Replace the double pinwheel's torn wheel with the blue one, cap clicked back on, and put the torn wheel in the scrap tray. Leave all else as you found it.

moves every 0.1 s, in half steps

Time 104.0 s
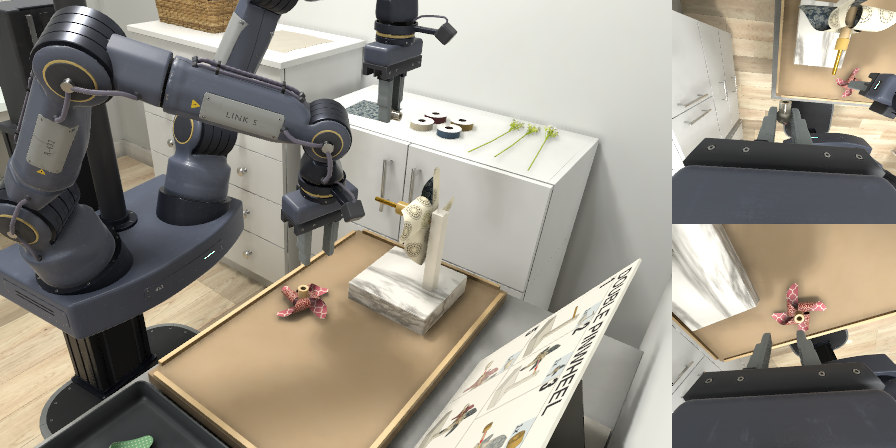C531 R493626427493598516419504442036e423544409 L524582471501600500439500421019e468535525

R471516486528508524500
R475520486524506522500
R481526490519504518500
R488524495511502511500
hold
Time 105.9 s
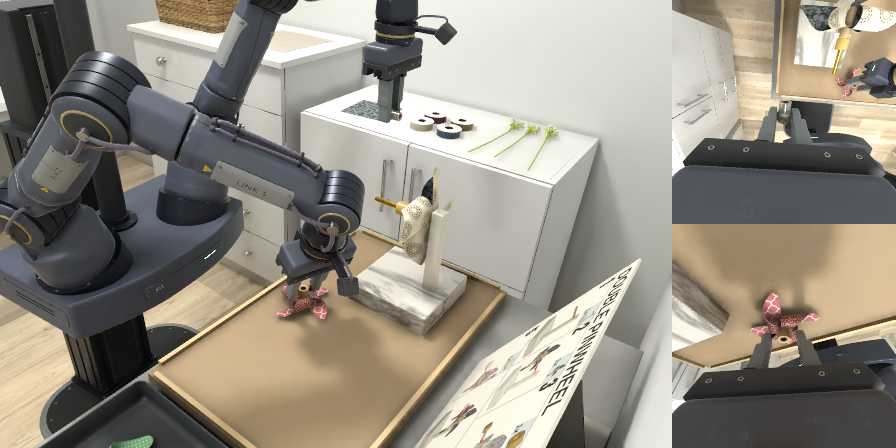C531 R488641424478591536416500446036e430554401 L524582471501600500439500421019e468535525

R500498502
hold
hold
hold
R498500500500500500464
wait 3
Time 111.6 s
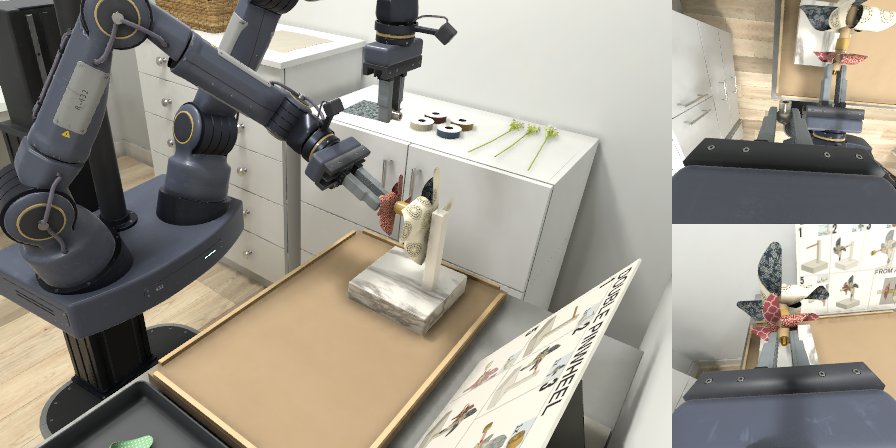C531 R521608441572542444439500421017e419537452 L524582471500600500439500421019e468535525

hold
hold
R498498500500500500519
hold
hold
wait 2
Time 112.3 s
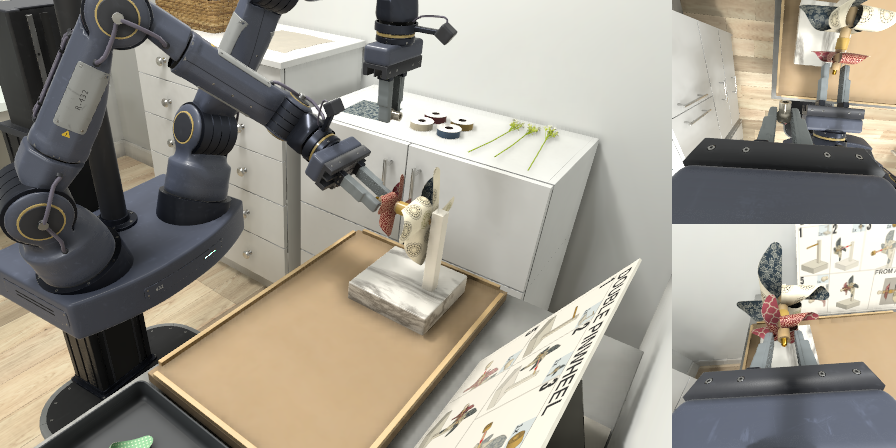C531 R522608441572542444439500421029e419537452 L524582471500600500439500421019e468535525

hold
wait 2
R487500507
R468504522500496500500
R462516527500488502500
R470538520502474506500
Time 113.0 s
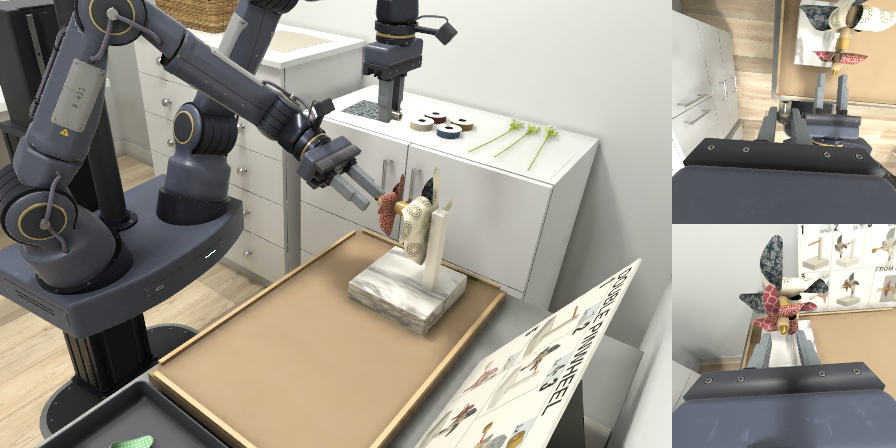C531 R518608444573542446440500420036e416536453 L524582471500600500439500421019e468535525

R484554503503464508500
R491560491505460508500
R495556486505460508500 L493508491
R498552478503462510500 L483522483
R500552470503460510500 L470542468
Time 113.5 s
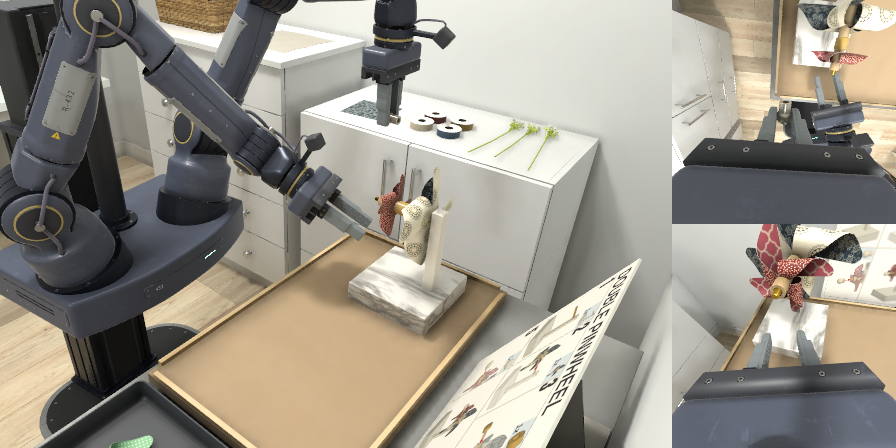C531 R515622443583549472469499405036e417535443 L523583470500600500439500421019e468534525

R505550466505460510500e526520380 L459560455
R516544469504466506500e530532376 L454572446
R536536477502476504500e538542403 L454574444
R543526489e539540439 L456570448
R534520497e533534462 L460568449
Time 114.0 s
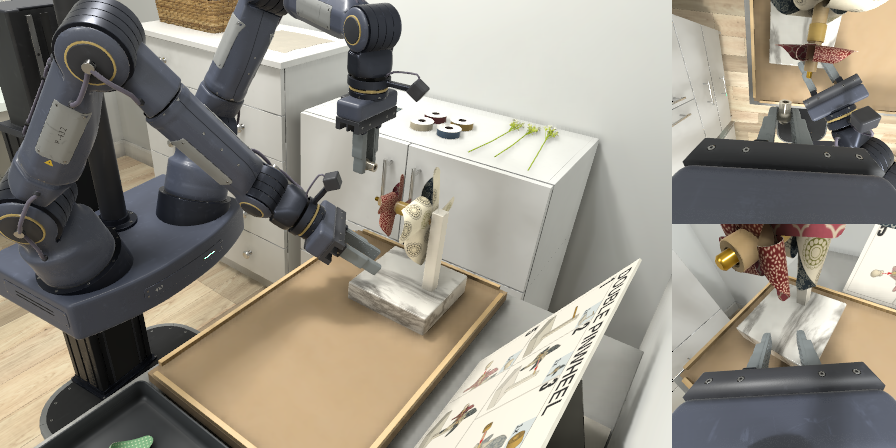C531 R521634436583555497496500400036e426543418 L514600457501600500439501421019e469535521

R518516499500498500500e522524478 L478552454
R506514498 L501526464
R502516500 L512506479
R500526500e520524479 L511500491
R496532502
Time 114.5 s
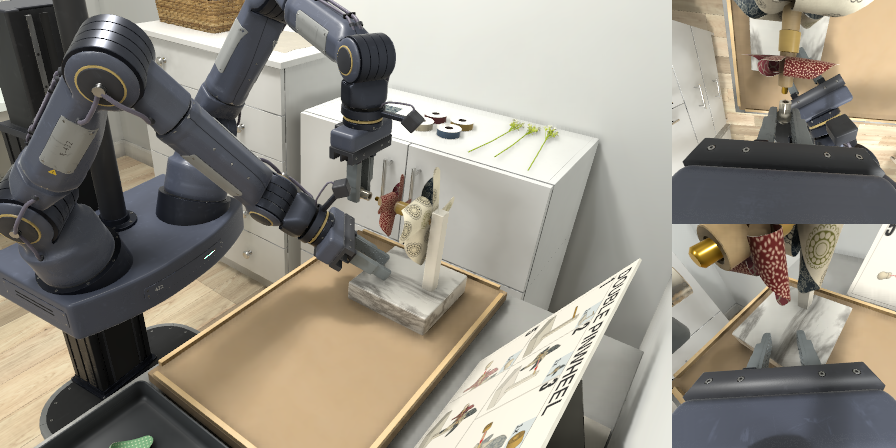C531 R525637436584554498497500400036e429547413 L511609448500600500439500421019e472537514

R494532500502500504500
hold
hold
hold
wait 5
L500498502
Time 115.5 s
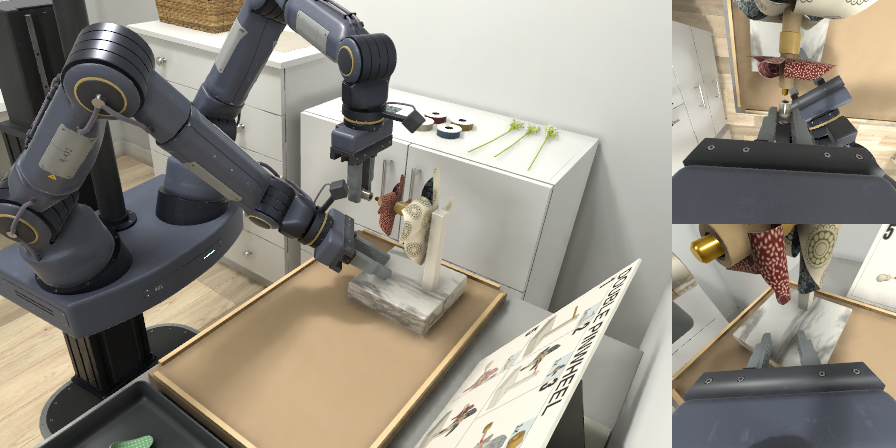C531 R525637436586551498497500400036e430548411 L512609448501600500439500421019e472537514

hold
hold
L500498500
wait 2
L504500496
L511500493
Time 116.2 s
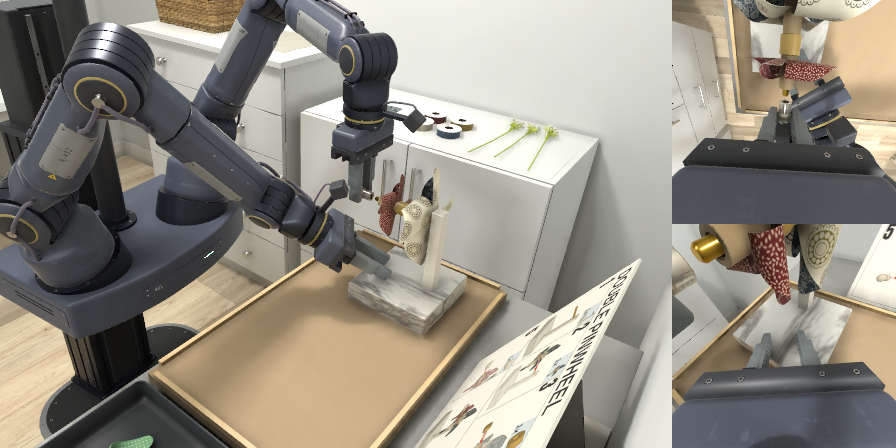C531 R525637436586551498497500400036e430548411 L512609448501600500439500421019e472537514

L513500491500500502500
L513500491
L511500493
L513500491
L511500491
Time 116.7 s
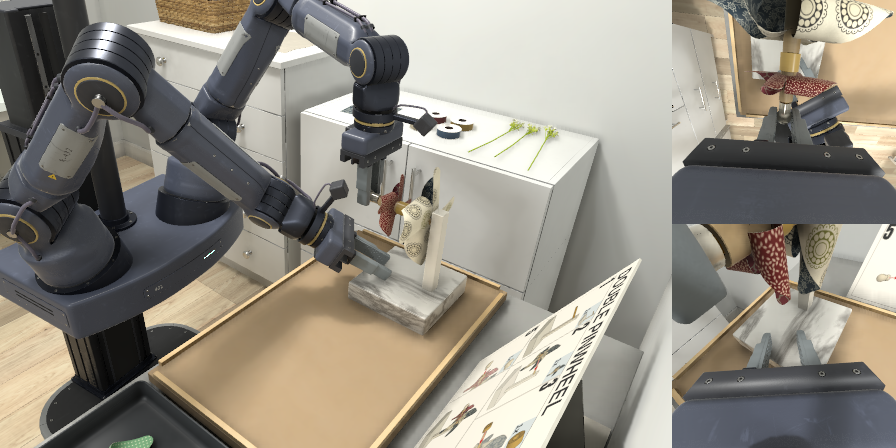C531 R525637436586551498497500400036e430548411 L515609446499600500439500421019e474539511

L511500491
L511500491
hold
L511500493
hold
hold
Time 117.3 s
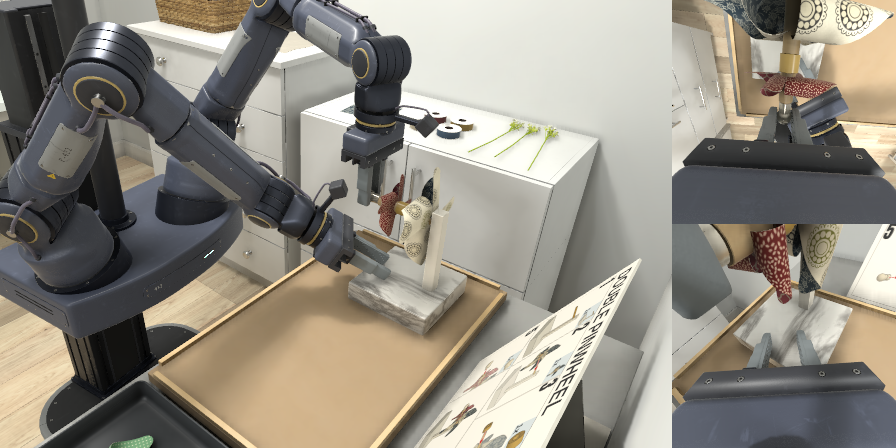C531 R525637436586551498497500400036e430548411 L516609446498600501439500421019e475540510

L506500494
L504500498
L500498500
L498498502
hold
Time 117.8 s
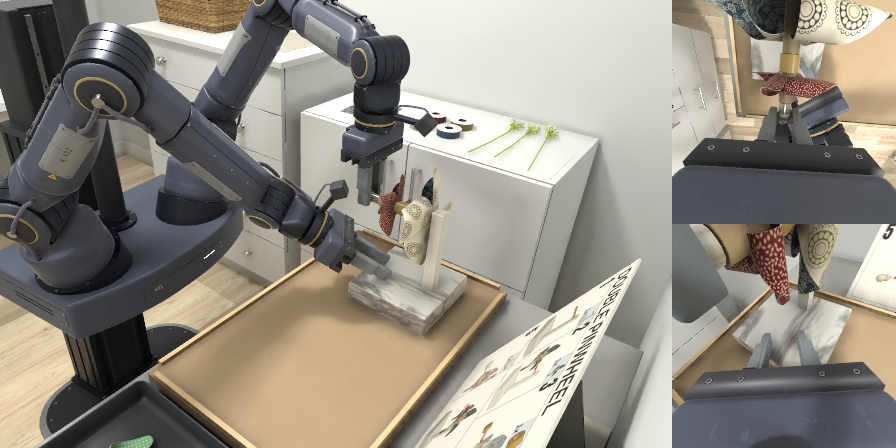C531 R525637436586551497497500400036e430548411 L516609446499600500439500421019e475539511

hold
hold
L498498502500500500525
hold
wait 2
L498500500
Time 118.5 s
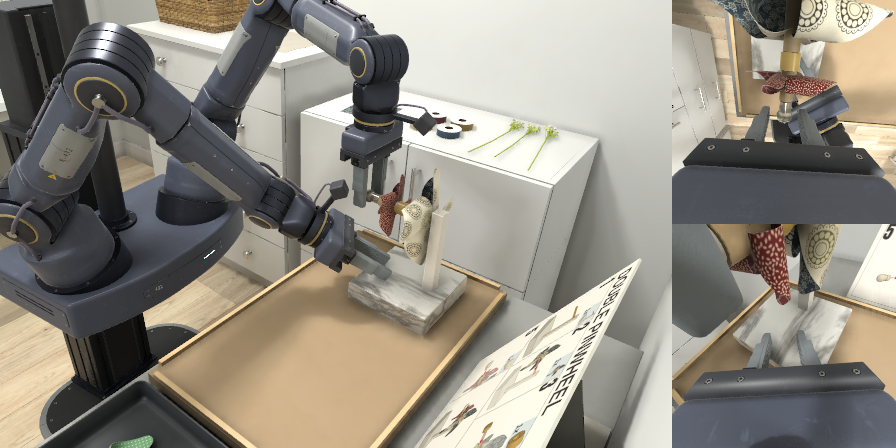C531 R525637436586551498497500400036e430548411 L515609446500600500439500421041e474539511

hold
R492524499501500510500 L498488500
R492510499 L500468500
R484496501 L502446506
R468482501 L503432516
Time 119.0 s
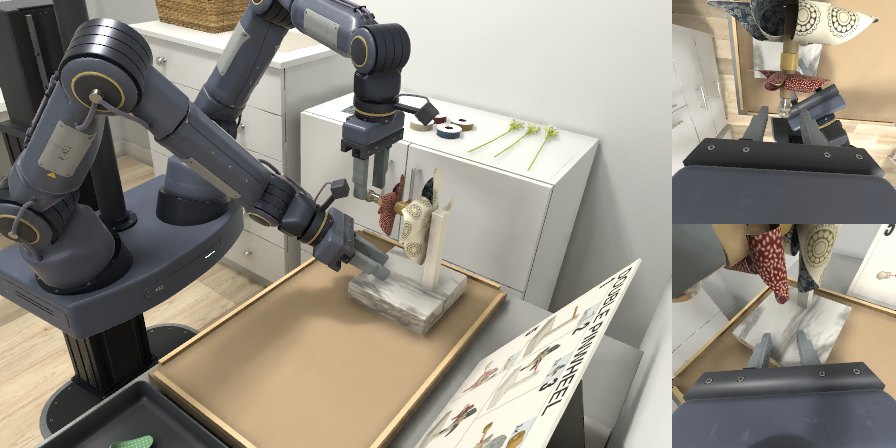C531 R524637436585553498497500400036e428547412 L515605446499600500439500421044e473539512

R446470504 L507424535
R421470506e442460501 L514424555
R411468505 L519432570
R409460503 L520436572
R417450503 L517446560
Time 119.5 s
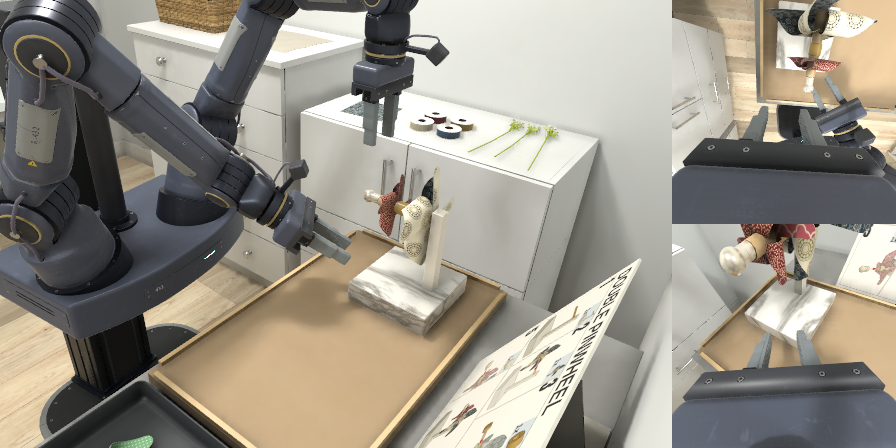C531 R508630436584555498497500400036e412537412 L519586458500600500439499421044e470536520

R427444504 L512460545
R444448502 L506476527
R458458501 L503488512
R476474500
R490488501
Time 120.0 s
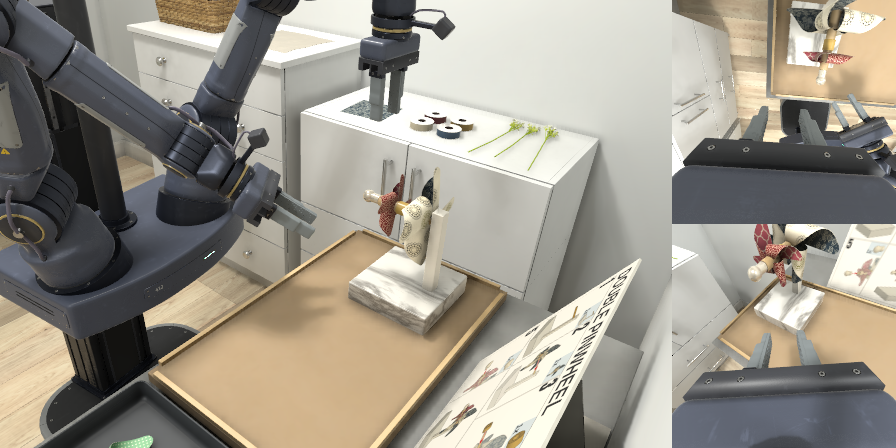C531 R492617437584555498497500400036e393530413 L522579466499600500439499421044e469535522

hold
hold
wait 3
L496500502
hold
hold
